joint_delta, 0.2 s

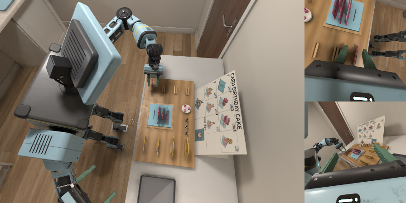R joints 28 40 64 139 -60 82 2, 311 -344 300, 64 77 -7, 74 -64 -22, 110. L joints -48 112 76 121 -61 58 -45, 428 200 106, 1 -60 -80, -100 -1 -1, 44. Torso joints 396. Base. Camera 501 -273 898, -7 41 -91, 99 12 -3

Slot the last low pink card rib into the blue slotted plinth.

L505474493509501513487500 B500500500
